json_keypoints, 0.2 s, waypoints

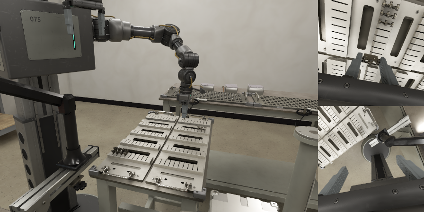R 317 19 501, 0 0 -100, 0 -100 0, 110. L 448 491 99, 0 1 -100, 36 -93 0, 39. Base. Camera 964 -421 479, -57 76 -31, 79 61 2
{"right": {"points": [317.0, 19.4, 621.3, 317.1, 84.4, 501.3, 316.9, -45.6, 501.3]}, "left": {"points": [448.1, 490.3, 219.0, 458.9, 463.5, 98.9, 437.8, 518.5, 99.1]}, "base": [0.0, 0.0, 0.000]}

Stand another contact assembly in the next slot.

{"right": {"points": [316.1, 18.9, 621.4, 316.2, 83.9, 501.4, 316.1, -46.1, 501.4]}, "left": {"points": [442.4, 380.8, 218.8, 451.7, 357.5, 98.9, 433.5, 403.6, 98.7]}}
